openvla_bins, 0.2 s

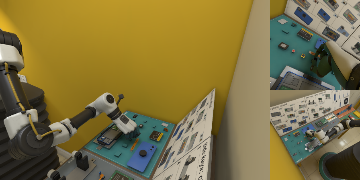R -22 234 753, 8 86 51, 88 18 -44, 5, tips 18 33 106, 18 60 108, 6 45 64, -10 41 58, -21 41 52. Base. Camera 521, 1 -93 -37

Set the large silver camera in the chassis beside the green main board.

126 125 131 127 129 127 0 128 128 128 128 128 128 128 128 128 128 128 128 128 128 128 128 128 128
